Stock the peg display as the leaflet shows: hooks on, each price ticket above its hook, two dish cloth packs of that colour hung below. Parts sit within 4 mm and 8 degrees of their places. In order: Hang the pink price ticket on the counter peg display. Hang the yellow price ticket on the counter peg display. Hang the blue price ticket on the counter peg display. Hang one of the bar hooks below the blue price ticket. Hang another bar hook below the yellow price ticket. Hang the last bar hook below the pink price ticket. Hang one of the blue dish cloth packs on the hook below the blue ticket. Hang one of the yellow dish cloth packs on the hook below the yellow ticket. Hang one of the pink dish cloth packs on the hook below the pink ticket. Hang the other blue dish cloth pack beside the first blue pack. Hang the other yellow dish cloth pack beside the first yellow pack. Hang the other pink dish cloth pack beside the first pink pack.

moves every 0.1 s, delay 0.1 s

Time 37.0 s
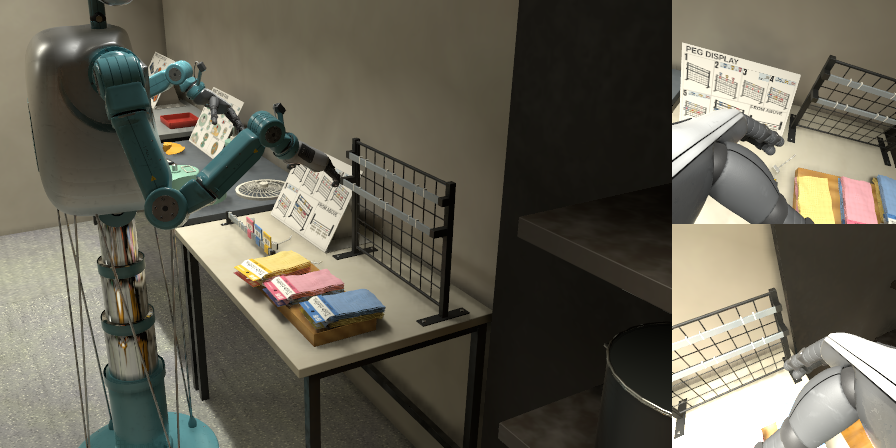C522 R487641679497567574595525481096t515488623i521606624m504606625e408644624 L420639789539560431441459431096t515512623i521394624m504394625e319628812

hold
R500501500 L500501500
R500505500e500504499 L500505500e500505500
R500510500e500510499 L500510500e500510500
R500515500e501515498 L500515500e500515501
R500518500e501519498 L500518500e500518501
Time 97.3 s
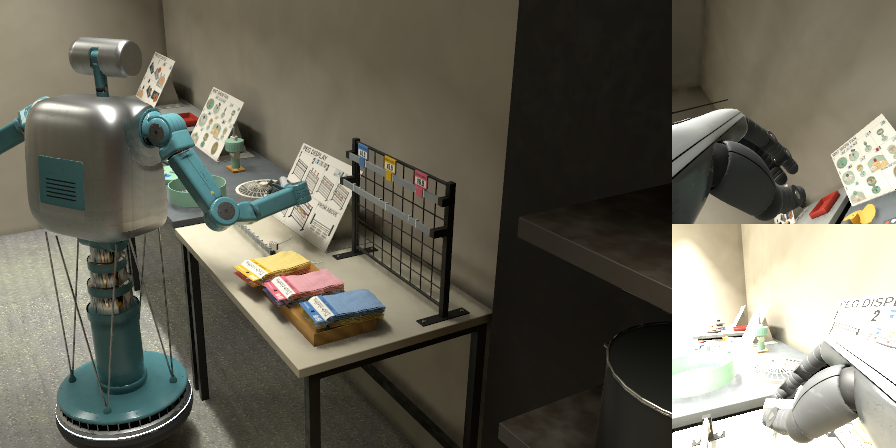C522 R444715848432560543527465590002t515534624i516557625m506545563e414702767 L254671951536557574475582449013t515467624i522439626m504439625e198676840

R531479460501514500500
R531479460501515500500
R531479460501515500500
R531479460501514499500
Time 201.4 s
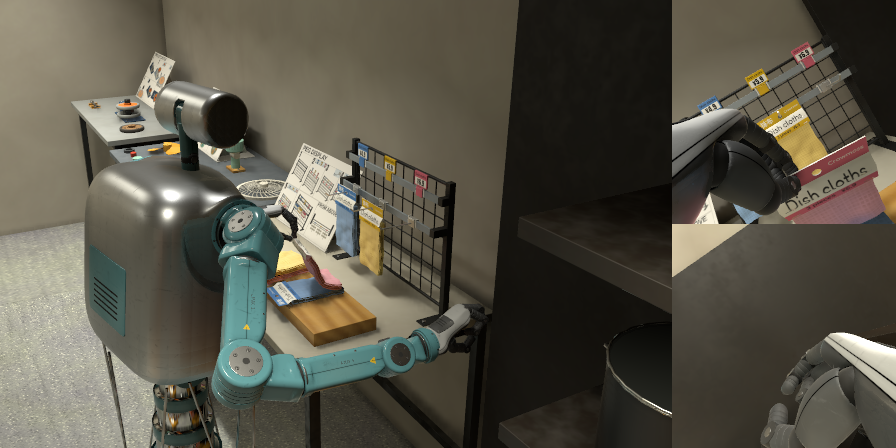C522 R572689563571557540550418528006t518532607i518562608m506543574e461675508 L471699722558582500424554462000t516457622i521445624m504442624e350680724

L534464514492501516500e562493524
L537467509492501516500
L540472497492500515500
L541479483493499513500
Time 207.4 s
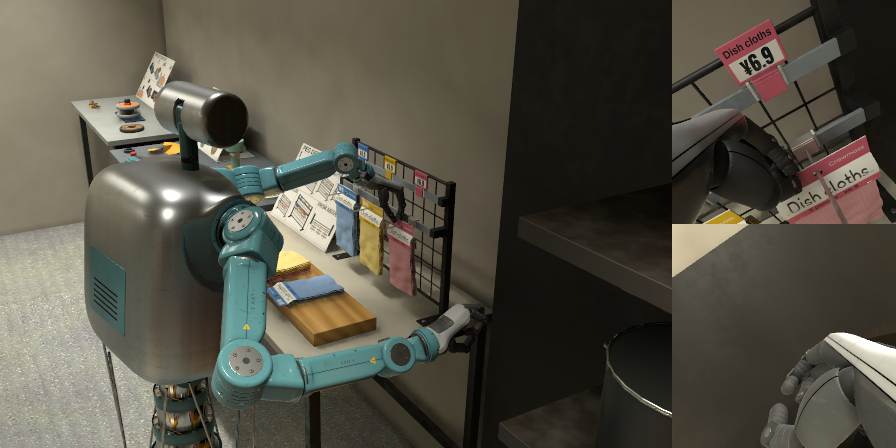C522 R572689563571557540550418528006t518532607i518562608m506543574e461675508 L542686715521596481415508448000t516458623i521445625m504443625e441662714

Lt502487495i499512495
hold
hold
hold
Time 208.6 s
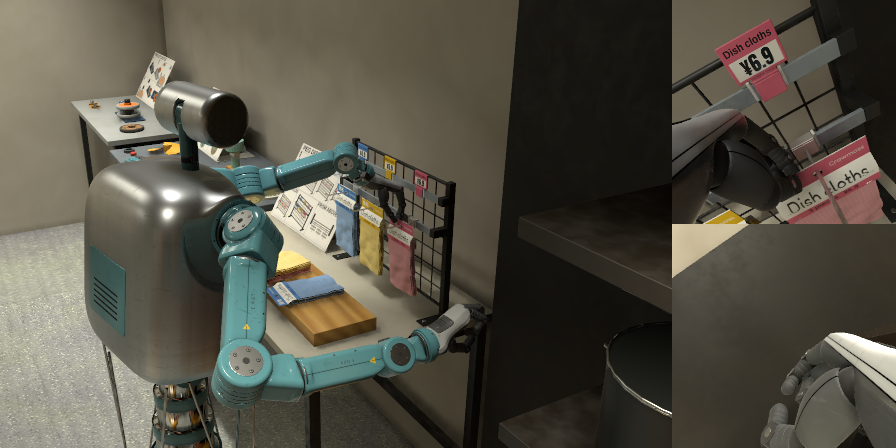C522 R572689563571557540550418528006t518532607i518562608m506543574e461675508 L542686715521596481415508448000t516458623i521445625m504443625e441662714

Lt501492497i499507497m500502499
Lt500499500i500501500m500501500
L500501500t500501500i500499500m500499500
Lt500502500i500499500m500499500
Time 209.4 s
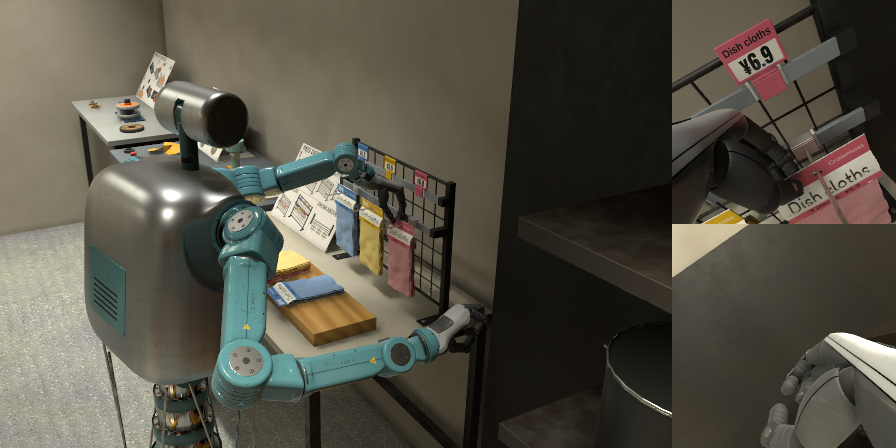C522 R572689563571557540550418528006t518532607i518562608m506543574e461675508 L542686715521596481415508448005t516461624i521442625m504440625e441662714

Lt500504500i500498500
Lt499504501
Li500499500
Lm500499500
Lt500501500
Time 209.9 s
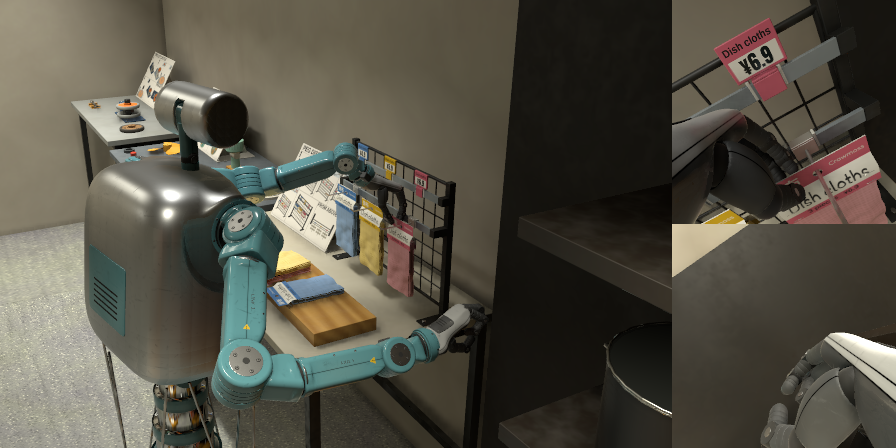C522 R572689563571557540550418528006t518532607i518562608m506543574e461675508 L542686715521596481415508448012t515467624i521440625m504439625e441662714

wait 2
L500488500
L497476498t500503500i500497500m500497500
L484472491t500504500i500496500m500496500
L467477485t500504500
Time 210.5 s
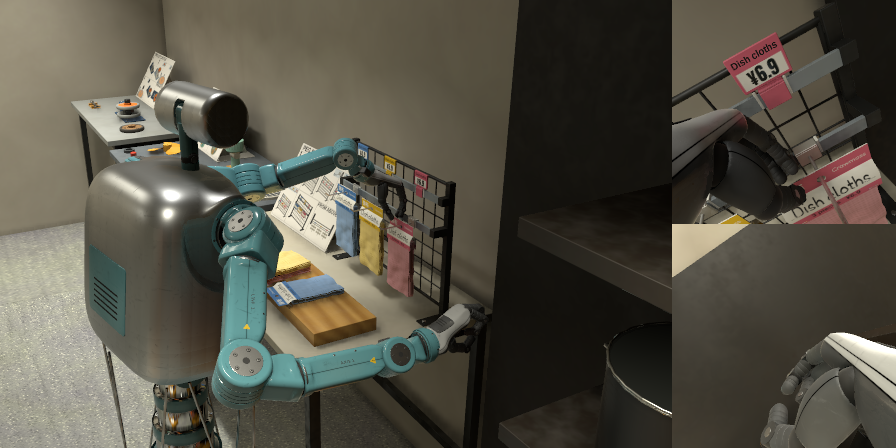C522 R572689563571557540550418528006t518532607i518562608m506543574e461675508 L542681715521596481415508448014t515467624i521439625m504438625e441660715

L455486486501500498500e470515526
L449495492503501495500
L448508503505502491500
L449518514506502487500
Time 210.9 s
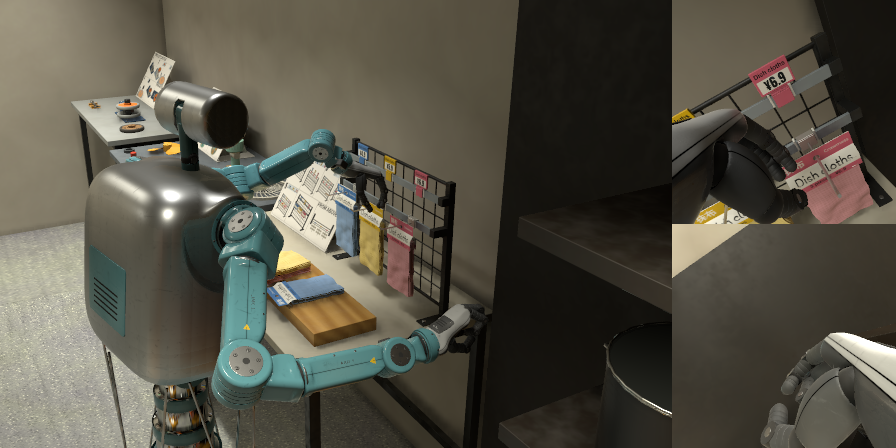C522 R572689563571557541550418528006t518532607i518562608m506543574e461675508 L525674710525595483415513449021t515471624i521436625m504435625e430665724

L450524519506502486500
L450525519507502485500
L451526517508502485500
L451528516507502486500
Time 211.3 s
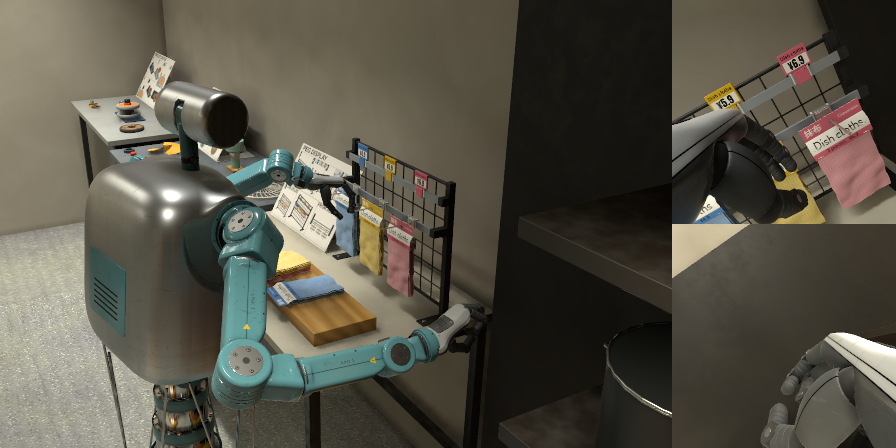C522 R572689563571557541550418528006t518532607i518562608m506543574e461675508 L505682717544589492419536453021t515471624i521436625m504435625e401679732

L451529514507502486500
L452529512507502485500
L455528508507502486500e431500480
L459528505506502488500e442502474
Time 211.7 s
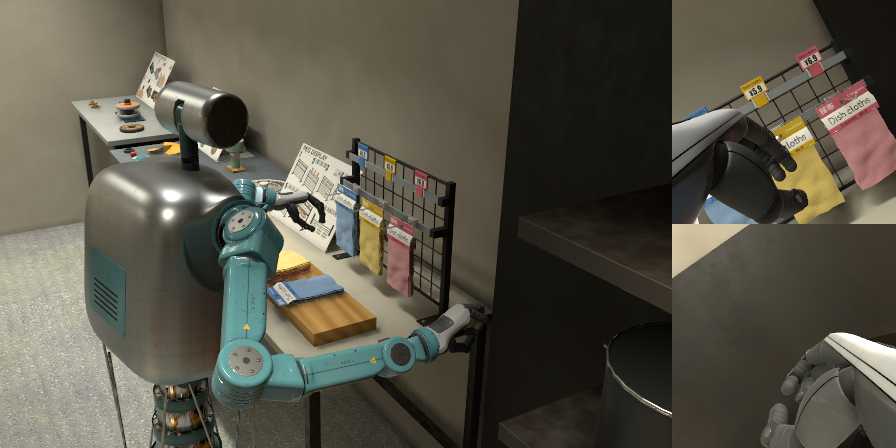C522 R572689563571557541550418528006t518532607i518562608m506543574e461675508 L485693723562578500428557460021t515471624i521436625m504435625e367685729

L462529502506502488500e451514461
L463531500506502488500e458526446
L462533498506501489500e466533430
L461537494506501489500
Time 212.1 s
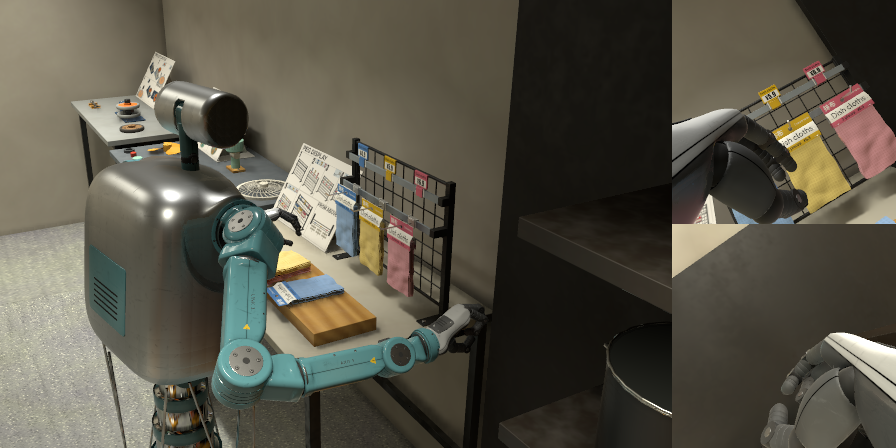C522 R572689563571557541550418528006t518532607i518562608m506543574e461675508 L469704724576565504439573469021t515471624i521436625m504435625e346689713

L461540489505500489500
L463542482505500490500
L468542476504500492500
L475541472503500493500
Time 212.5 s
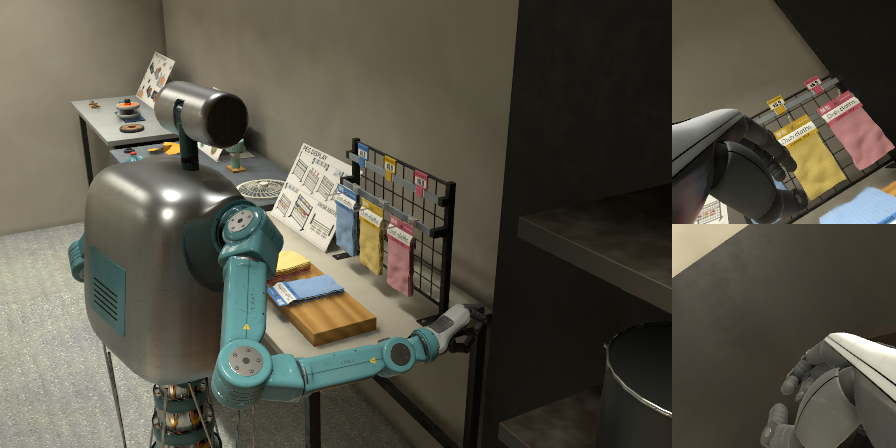C522 R572689563571557541550418528006t518532607i518562608m506543574e461675508 L453720720585553508450583476021t515471624i521436625m504435625e339702678

L484539473502500494500
L498537484501500496500
L508530495
L508517501
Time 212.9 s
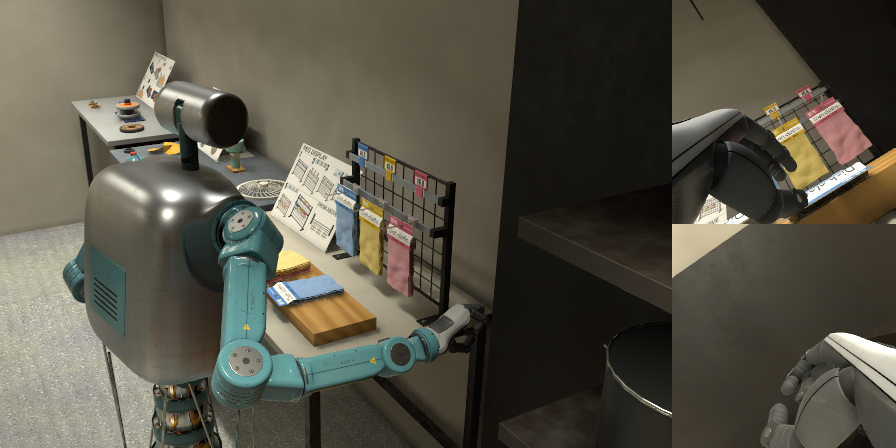C522 R572689563571557541550418528006t518532607i518562608m506543574e461675508 L446736710589545509457588480021t515471624i521436625m504435625e345706661

L503506501500500500500
L501500500
hold
hold
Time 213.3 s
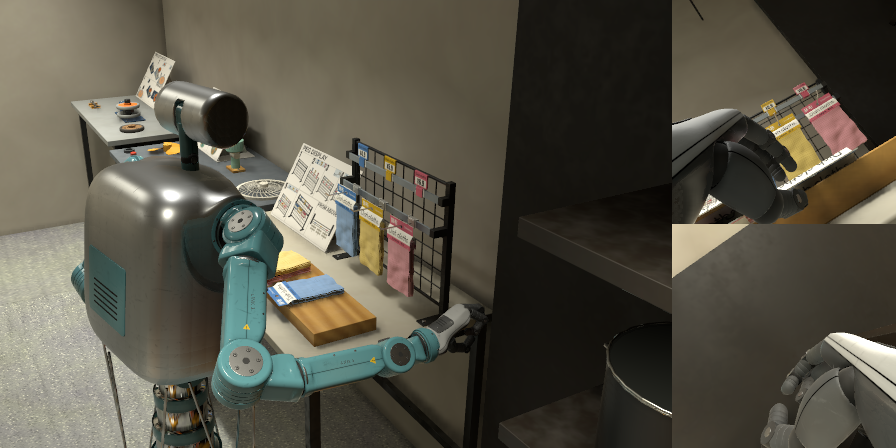C522 R572689563571557540550418528006t518532607i518562608m506543574e461675508 L448740710589545509458588480021t515471624i521436625m504435625e348708662

hold
L507501505
L514501510500501500500
L515501510
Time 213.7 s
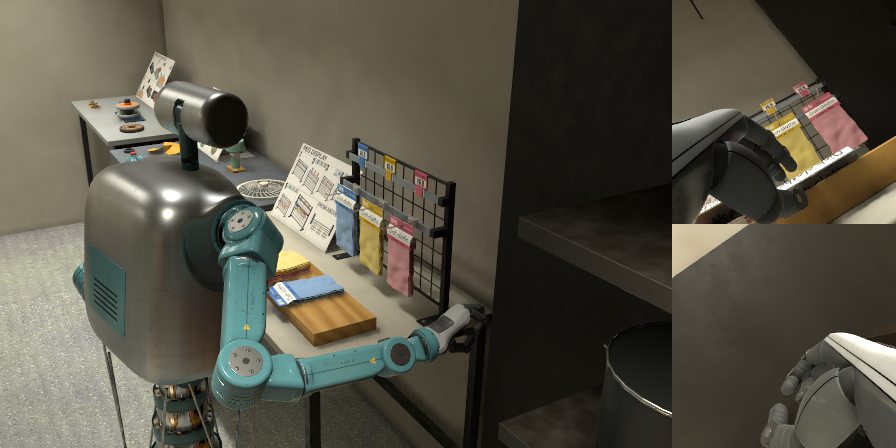C522 R572689563571557540550418528006t518532607i518562608m506543574e461675508 L450740711589545509458588480021t515471624i521436625m504435625e349708663

L511501507
L507500504
L505498502
L503493501
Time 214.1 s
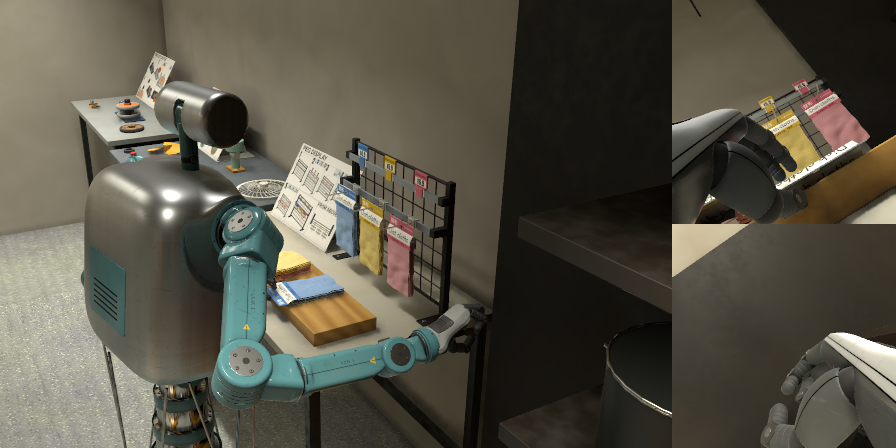C522 R572689563571557540550418528006t518532607i518562608m506543574e461675508 L454740714589545508458588480021t515471624i521436625m504435625e353710667

L501489500
L500491500
L500496500
hold
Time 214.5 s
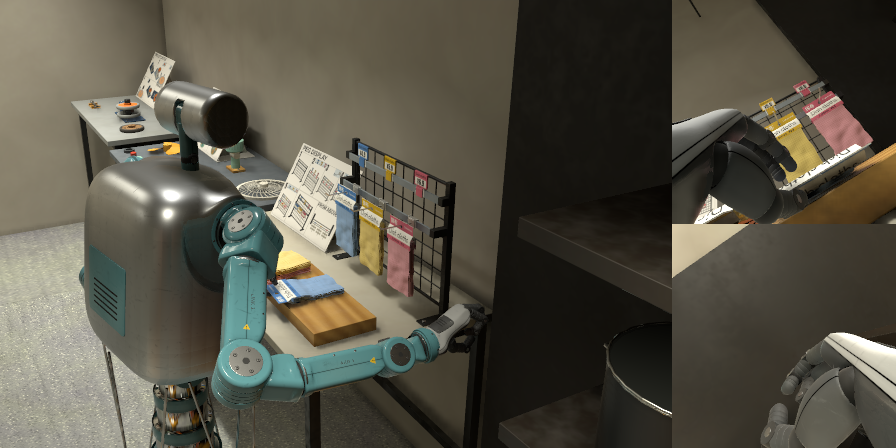C522 R572689563571557540550418528006t518532607i518562608m506543574e461675508 L455737714589545508457588480021t515471624i521436625m504435625e351709667

Lt500497500i500502500m500503500
Lt500495500i500505500m500505500
Lt500495500
Lt500495500i500505500m500505500
Lt500496500i500505500m500505500
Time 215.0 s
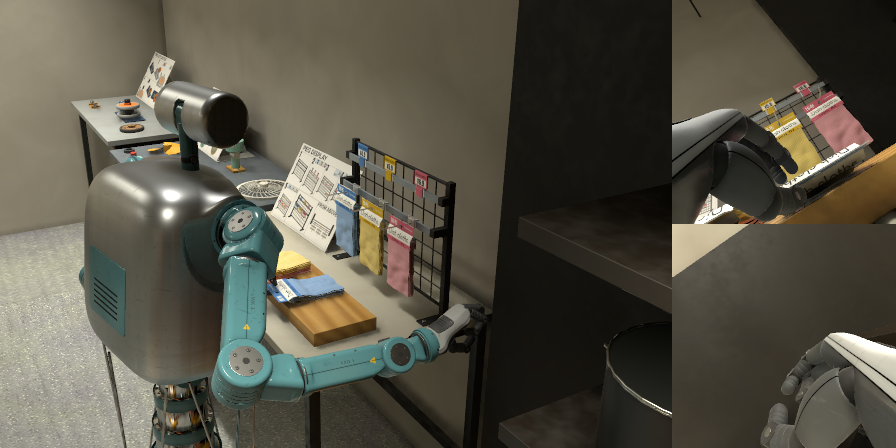C522 R572689563571557540550418528006t518532607i518562608m506543574e461675508 L455737714589545508457588480014t515468624i521439625m504439625e351709667

Lt500496500i500505500m500505500
Lt500495500i500505500m500505500
Lt500500499i500505500m500505500
Lt500499500i500502500m500501500
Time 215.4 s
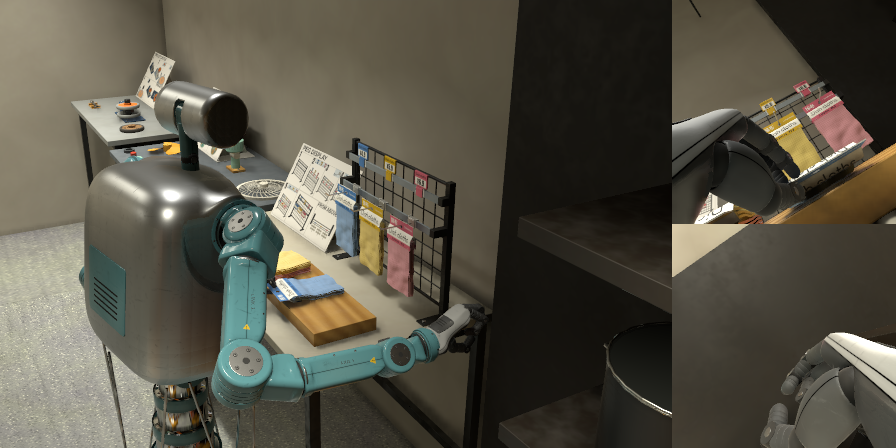C522 R572689563571557540550418528006t518532607i518562608m506543574e461675508 L455737714589545508457588480005t515464625i521445626m504444626e351709667

Lt501492497i499504498m500502498
Lt502484495i499507496m501503497
Lt502481493i499510495m501505497
Lt502484494
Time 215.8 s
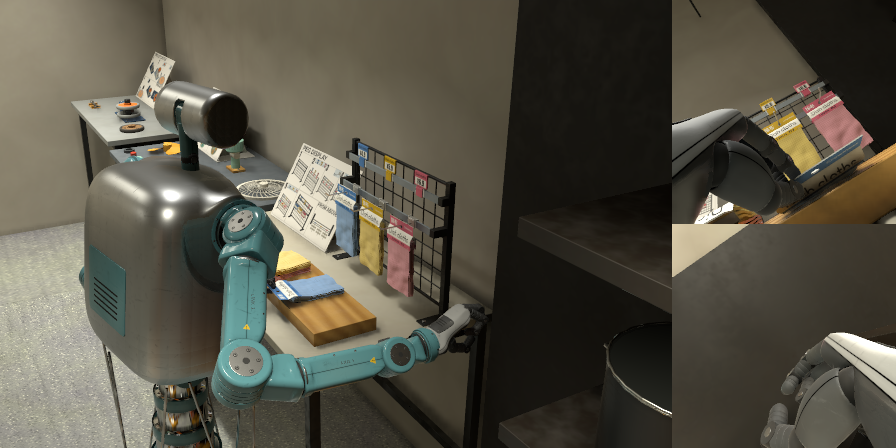C522 R572689563571557540550418528006t518532607i518562608m506543574e461675508 L455737714589545508458588480000t515462624i521447625m504446625e351709667

hold
Lm500506498
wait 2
L501498501500500502500
L505486503497500508500
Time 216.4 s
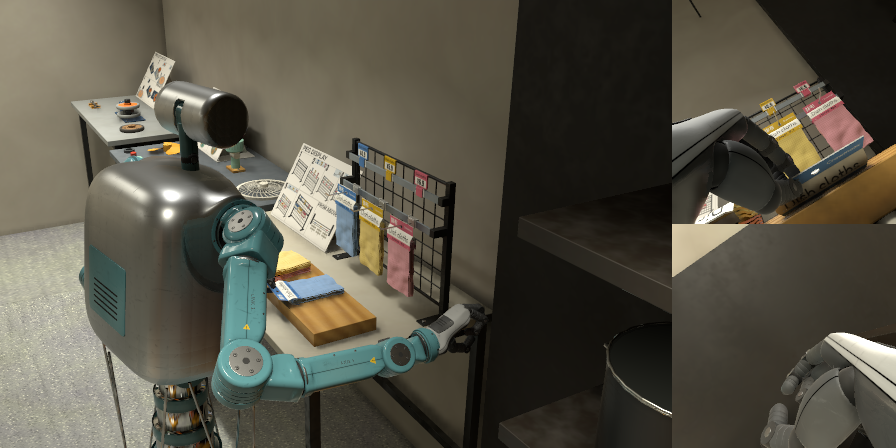C522 R572689563571557540550418528006t518532607i518562608m506543574e461675508 L455737714589545508458588480000t515460624i521448625m504446625e351709667

L511472505494500513500
L515462507492500516500
L518456508492500516500
L520451508493500514500
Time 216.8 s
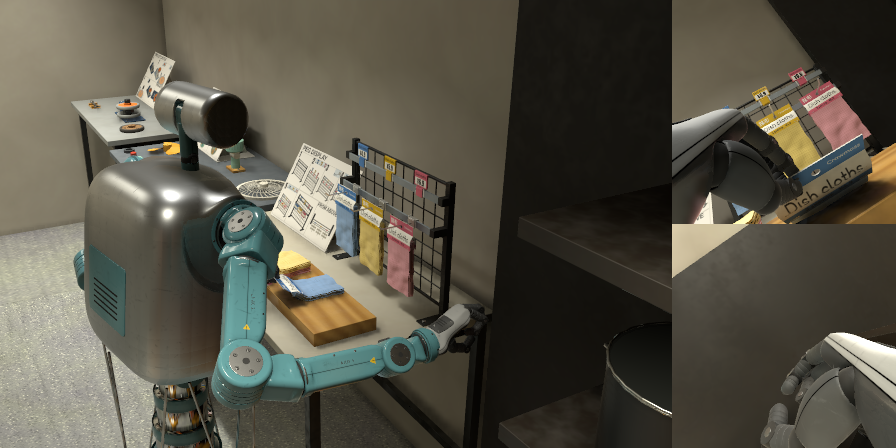C522 R572689563571557541550418528006t518532607i518562608m506543574e461675508 L458728716581559505444579475000t515460623i521447625m504447625e343703681

L522451509494500513500
L522454511494500514500e525445581
L522458514494499515500e531455559
L525461514494499515500e536471541
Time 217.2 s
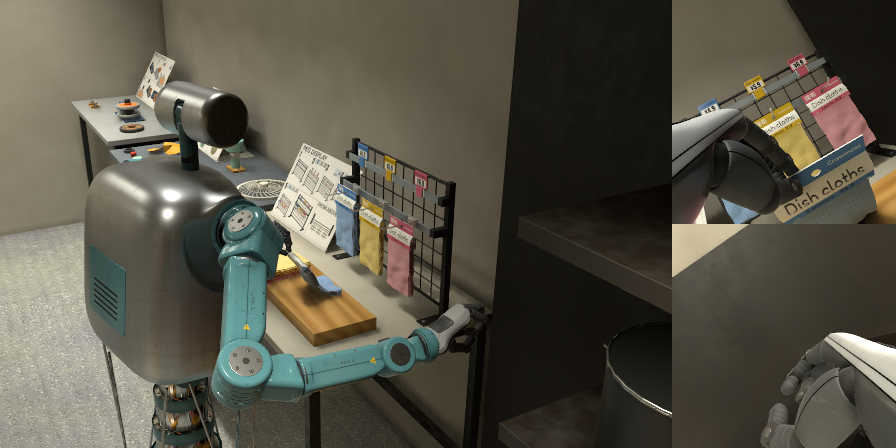C522 R572689563571557540550418528006t518532607i518562608m506543574e461675508 L467708719567574498429563467000t515460623i521447625m504447625e346682720

L529462515494500515500e544486529
L532464516493501516500e551493523
L534465516492501517500
L528469523492500516500
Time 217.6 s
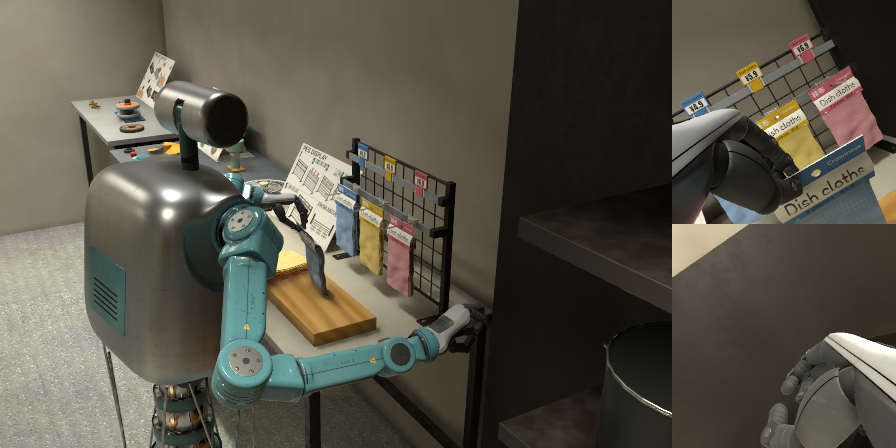C522 R572689563571557540550418528006t518532607i518562608m506543574e461675508 L478693725548587491418542462000t515460623i521447625m504447625e364674734

L517476534493499514500t501486495m500505497
L504484545494499511500
L496490550495498509500
L492493553496498508500
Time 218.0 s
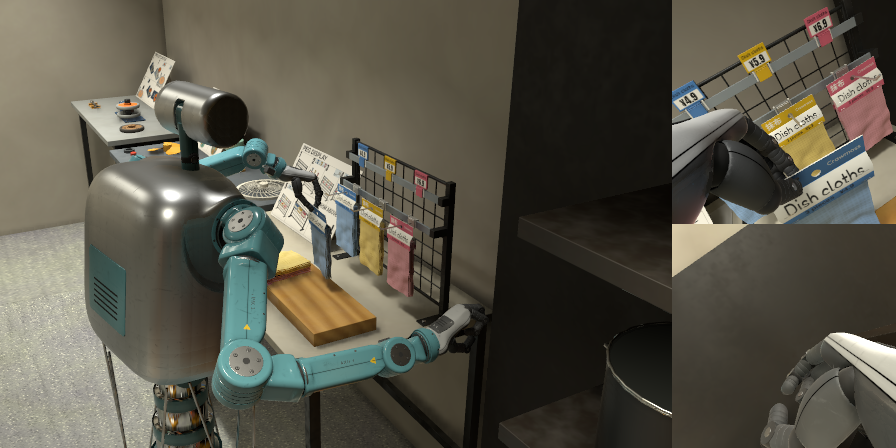C522 R572689563571557540550418528006t518532607i518562608m506543574e461675508 L485684739529594482411519458000t515460623i521447625m504447625e380667740

L492494553496498508500
L494496552496498508500
L497497550497497508500
L505500540498498506500
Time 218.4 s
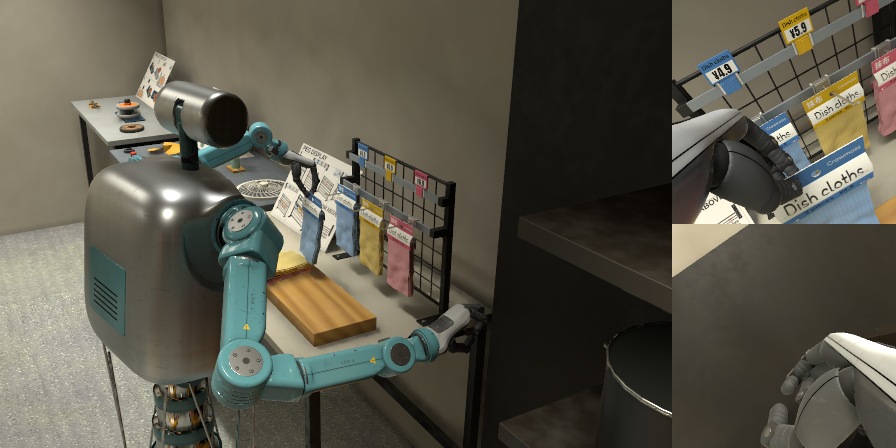C522 R572689563571557540550418528006t518532607i518562608m506543574e461675508 L481681760518595476411506455000t515460623i521447625m504447625e386662742

L515504527499499503500
L516506514
L509503506
hold
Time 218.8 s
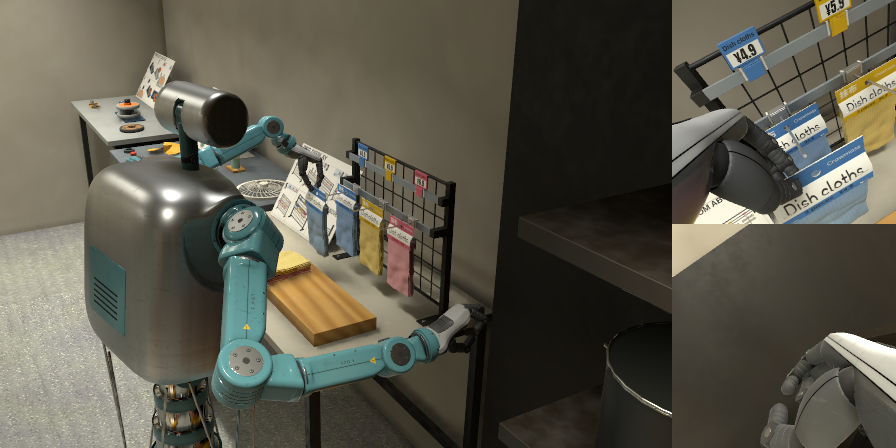C522 R572689563571557540550418528006t518532607i518562608m506543574e461675508 L485682773513595473411499454000t515460623i521447625m504447625e398658741

L500500500
hold
hold
hold
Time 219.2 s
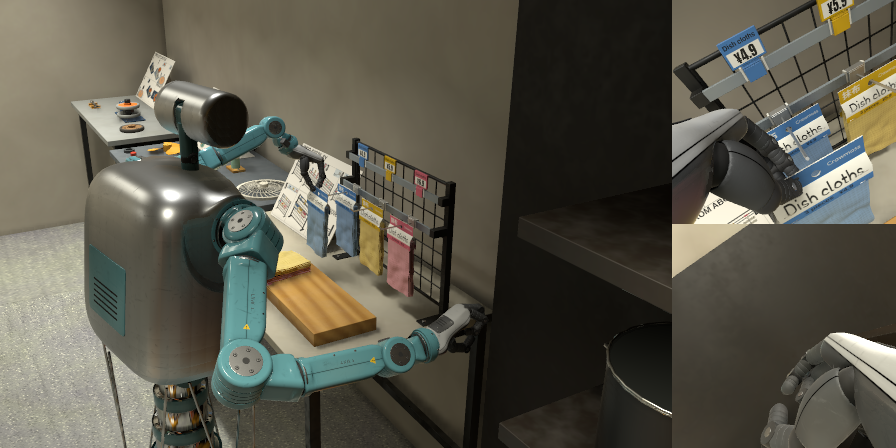C522 R572689563571557540550418528006t518532607i518562608m506543574e461675508 L486682773513596474411500454000t515460623i521447625m504447625e398658741

hold
hold
hold
hold
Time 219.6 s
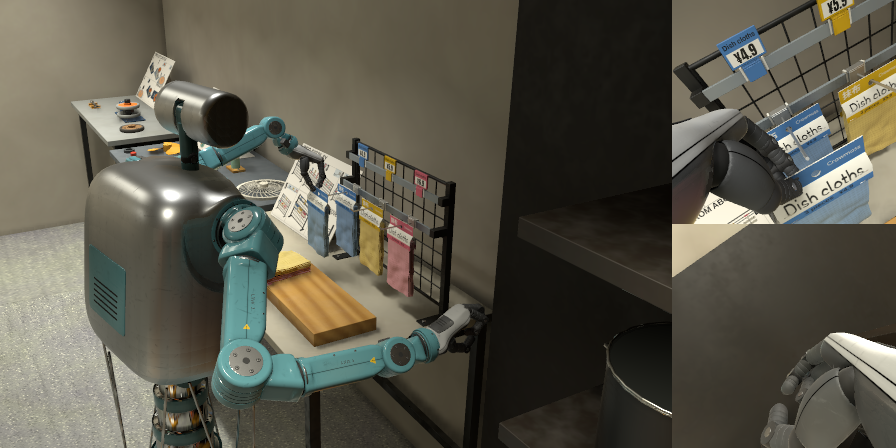C522 R572689563571557540550418528006t518532607i518562608m506543574e461675508 L486682773513596474411500454000t515460623i521447625m504447625e398658741

hold
hold
hold
hold
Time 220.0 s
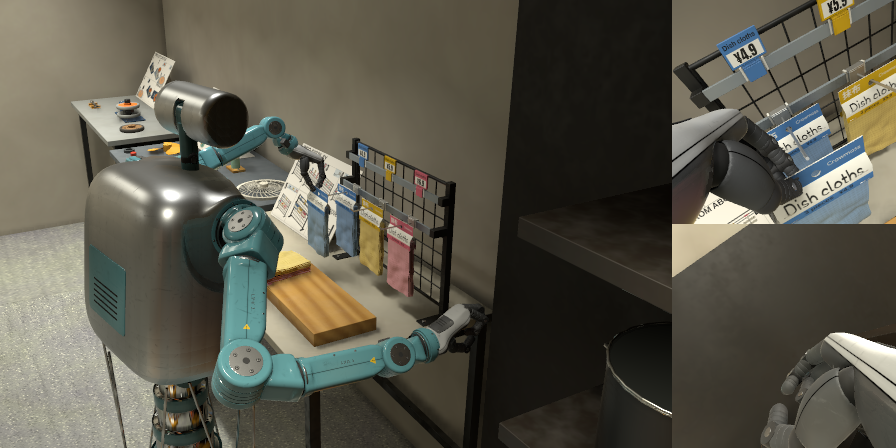C522 R572689563571557540550418528006t518532607i518562608m506543574e461675508 L486682773513596474411500454000t515460623i521447625m504447625e398658741

Lt500487495
hold
hold
hold
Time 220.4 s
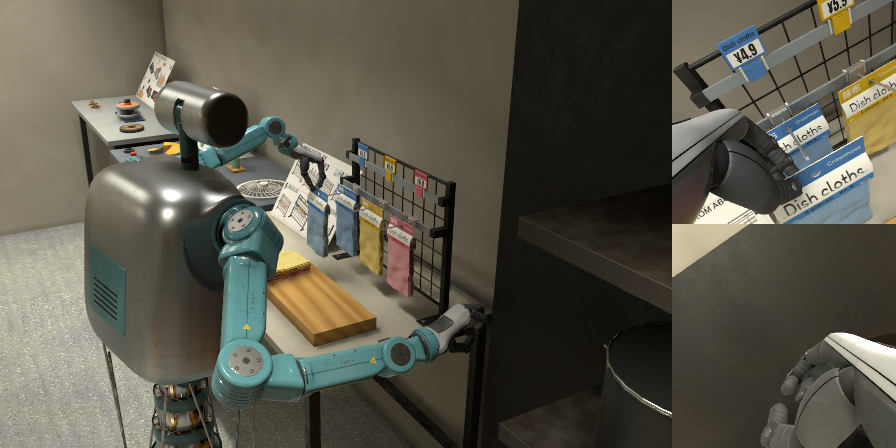C522 R572689563571557540550418528006t518532607i518562608m506543574e461675508 L486682773513596474411500454000t515460623i521447625m504447625e398658741

hold
hold
L501500500
L505499502500499499500
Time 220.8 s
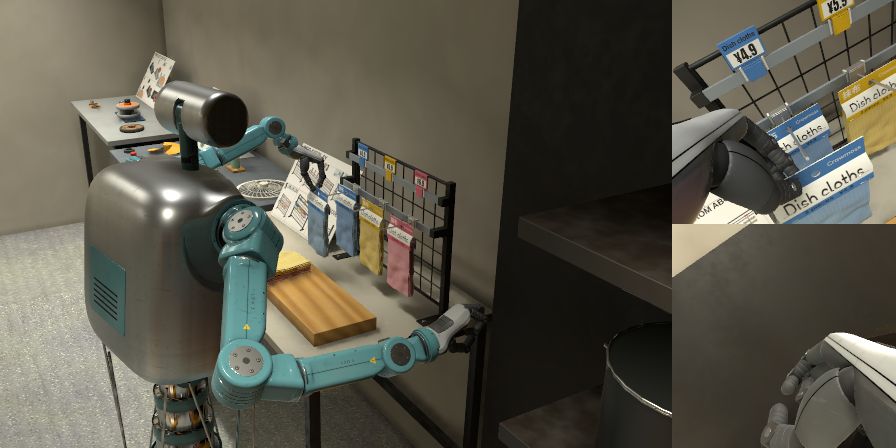C522 R572689563571557540550418528006t518532607i518562608m506543574e461675508 L486682773513596474411500454000t515460623i521447625m504447625e398658741

L509498504500498497500
L509498505500498497500
L508500504
L506502503
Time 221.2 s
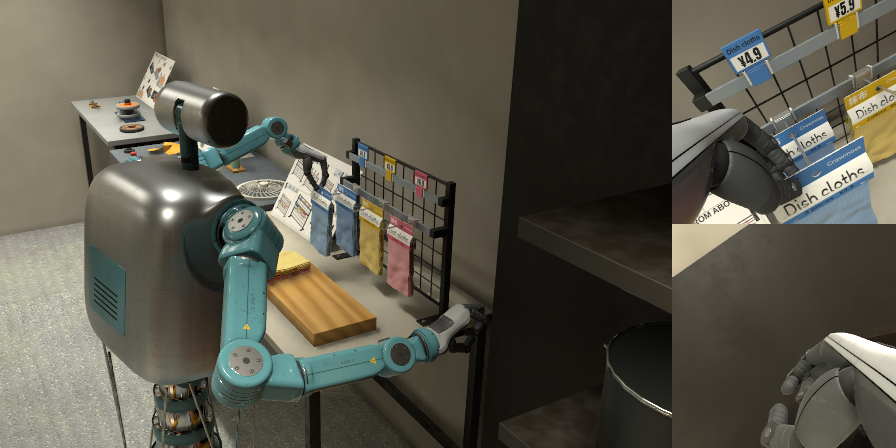C522 R572689563571557540550418528006t518532607i518562608m506543574e461675508 L489682774517595474412502452000t515460623i521447625m504447625e400658741

L506504503
L505505503
L505505503
L506505502501500499500
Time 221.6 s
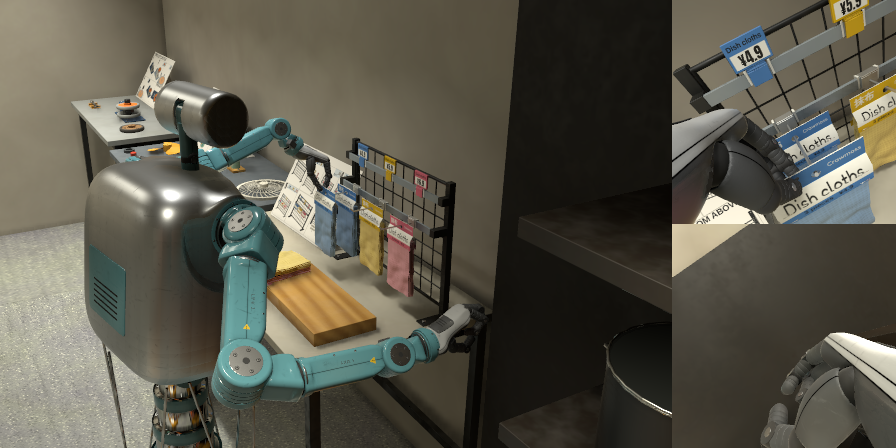C522 R572689563571557540550418528006t518532607i518562608m506543574e461675508 L491683776517595474413502452000t515460623i521447625m504447625e403658740

L507504503502500499500
L510502505504501499500
L513500506505502499500
L513501505505502499500
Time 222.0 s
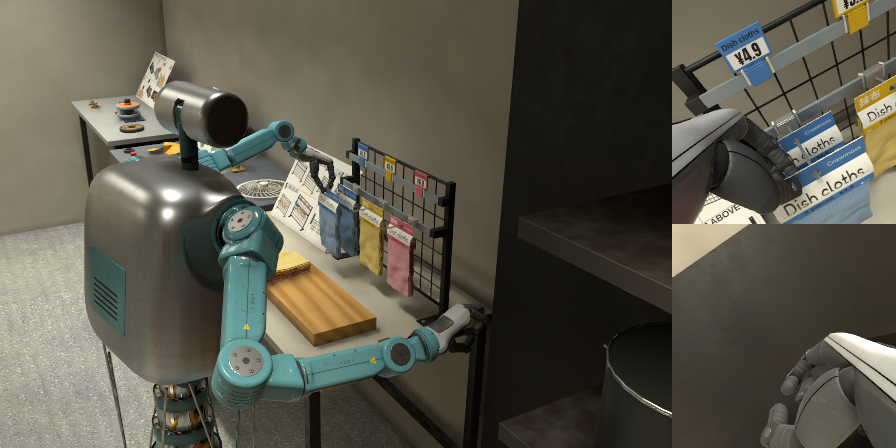C522 R572689563571557540550418528006t518532607i518562608m506543574e461675508 L494685778518596477412505452000t515460623i521447625m504447625e406657739

L510502505
L505502503
hold
hold
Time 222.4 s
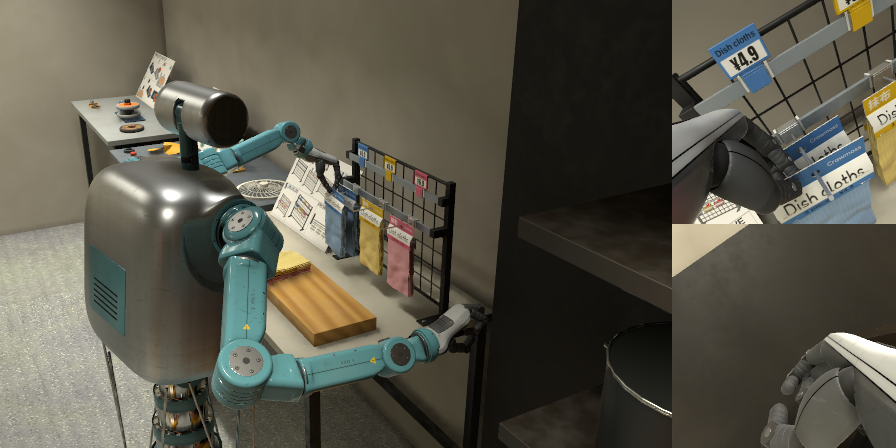C522 R572689563571557540550418528006t518532607i518562608m506543574e461675508 L499686780518596480411507454000t515460623i521447625m504447625e411656738

hold
hold
hold
hold
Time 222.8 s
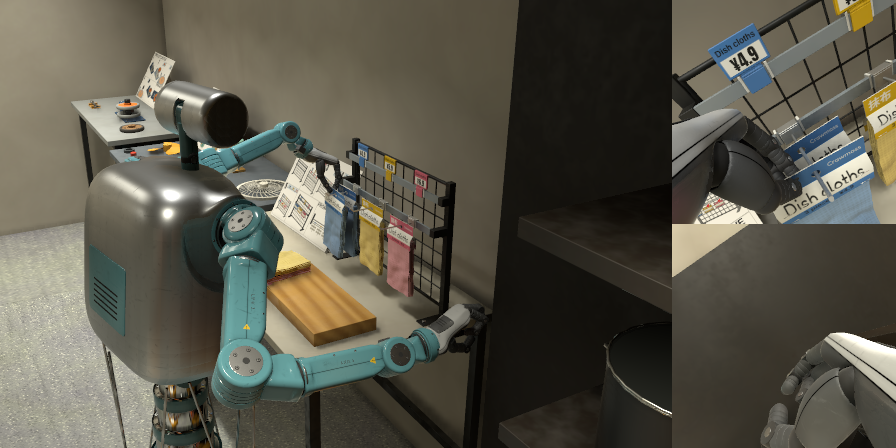C522 R572689563571557540550418528006t518532607i518562608m506543574e461675508 L499686780518596481412508454000t515460623i521447625m504447625e411656738

hold
hold
hold
hold
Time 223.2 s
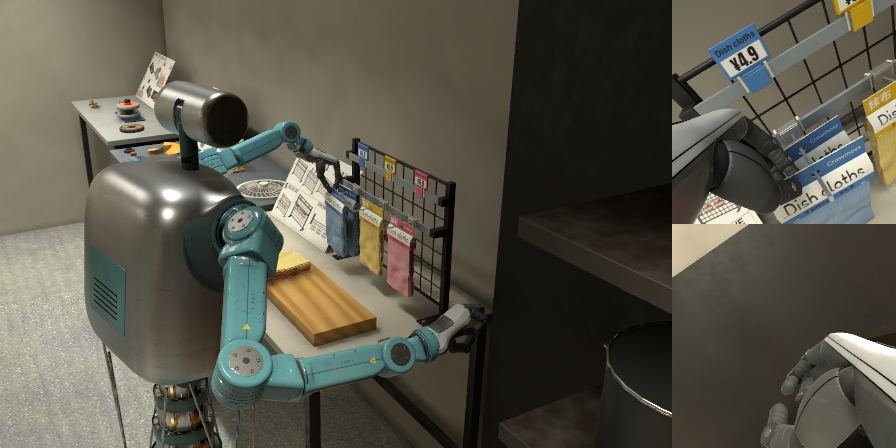C522 R572689563571557540550418528006t518532607i518562608m506543574e461675508 L499686780518596481412508454000t515460623i521447625m504447625e411656738

hold
hold
hold
hold
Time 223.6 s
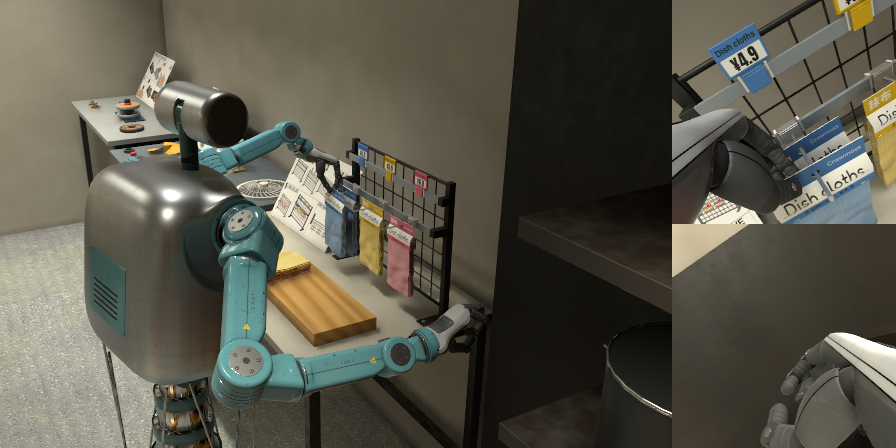C522 R572689563571557540550418528006t518532607i518562608m506543574e461675508 L499686780518596481412508454000t515460623i521447625m504447625e411656738

hold
hold
hold
hold
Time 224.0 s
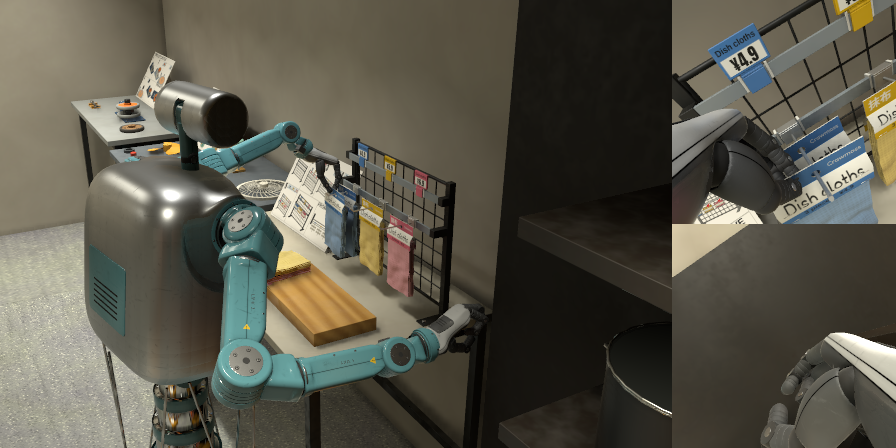C522 R572689563571557540550418528006t518532607i518562608m506543574e461675508 L499686780518596481412508454000t515460623i521447625m504447625e411656738

Lt500492497i500507497m500504498
Lt500498499i500502499m500501499
Lt500501500i500499500m500499500
Lt500501500i499498500m500498500
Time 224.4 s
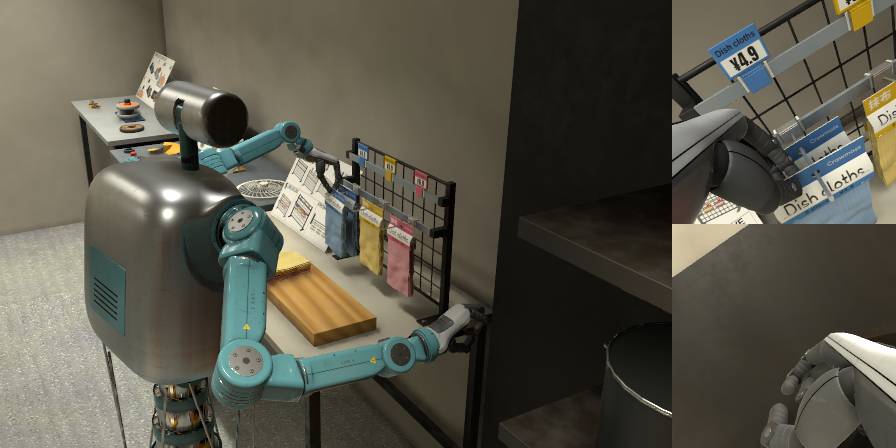C522 R572689563571557540550418528006t518532607i518562608m506543574e461675508 L499686780518596481412508454000t515461623i521447625m504446625e411656738

Lt500502500i500498500m500498500
Lt500502500i500498500m500497500
Lt500503500i500497500m500497500
Li500496500m500496500
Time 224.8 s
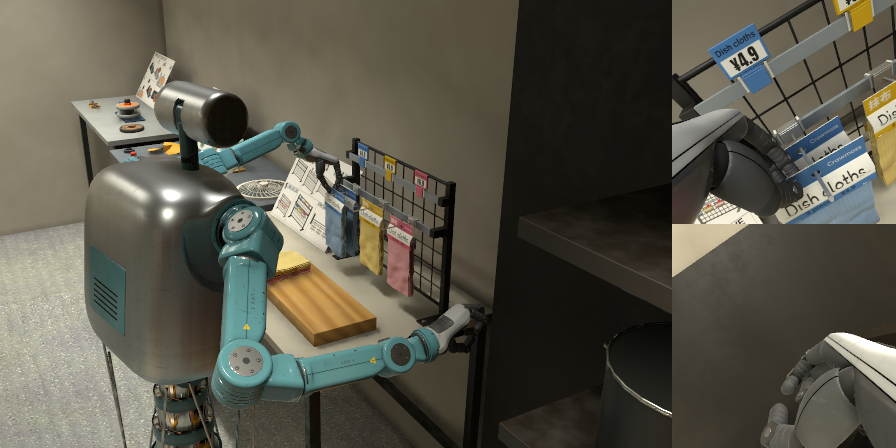C522 R572689563571557540550418528006t518532607i518562608m506543574e461675508 L499686780518596481412508454004t515463624i521445625m504444625e411656738

Lt500503500i500496500
Lt500502501
Li500498501m500499501
hold
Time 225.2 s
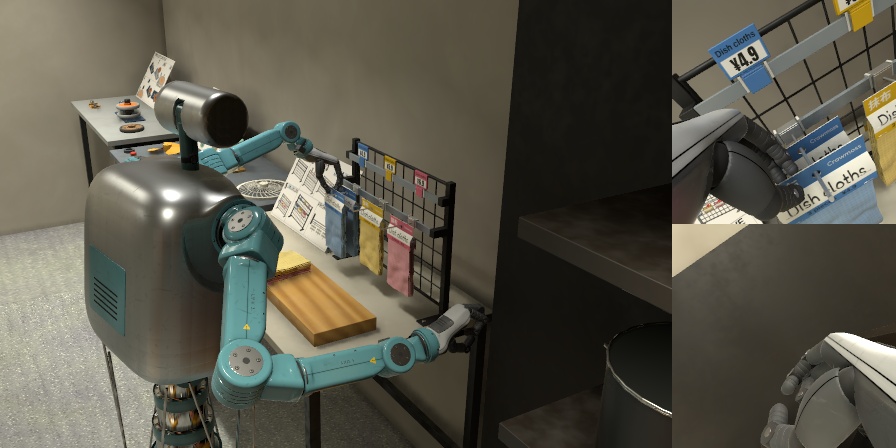C522 R572689563571557540550418528006t518532607i518562608m506543574e461675508 L499686780518596481412508454011t514466624i521440625m504440625e411656738

Lt501501500
hold
hold
L500488500
L497476499t500502500i500498500m500497500
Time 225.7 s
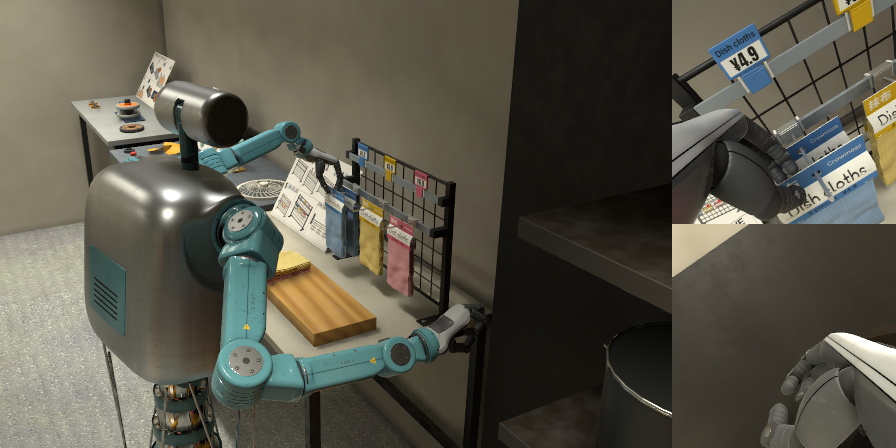C522 R572689563571557540550418528006t518532607i518562608m506543574e461675508 L498685780518596481412507454013t515467624i521439626m504440626e411656738

L484472491t500508500i500492500m500492500
L468479484500500499500t500513500i500487500m500487500
L458494482502499496500m500489500e439516511
L457509482504498493500e432519506
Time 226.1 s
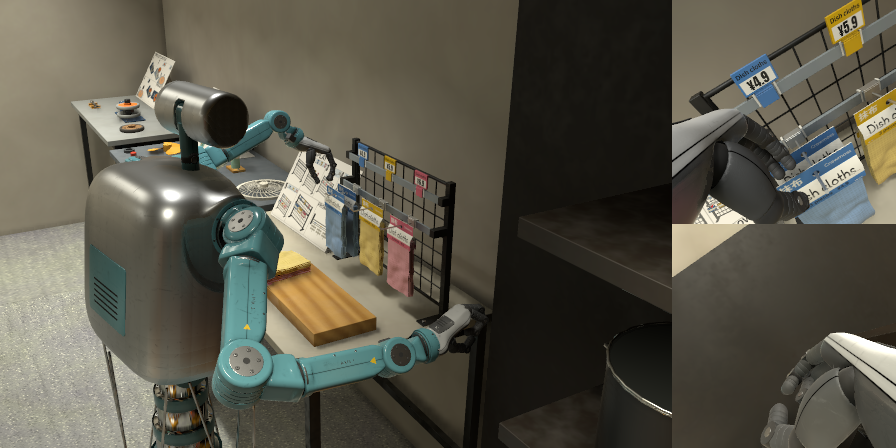C522 R572689563571557541550418528006t518532607i518562608m506543574e461675508 L490675775520596482412510454031t515476624i521430626m504430626e403656741

L463529484506498490500e432522498
L468542487507497488500
L468547486507497487500
L466544484508497487500
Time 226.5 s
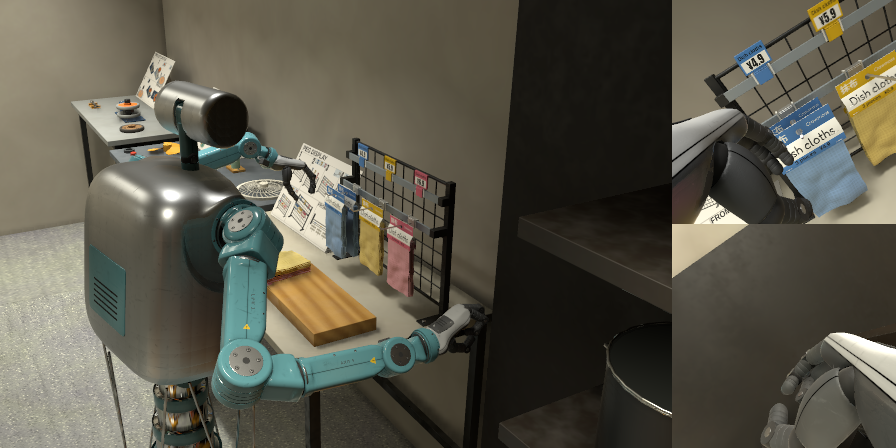C522 R572689563571557541550418528006t518532607i518562608m506543574e461675508 L475688770535594493417527452039t515480624i521426626m504426626e375664740

L464540481507497489500
L464536479506498490500
L468530479505499492500
L472525480504500493500
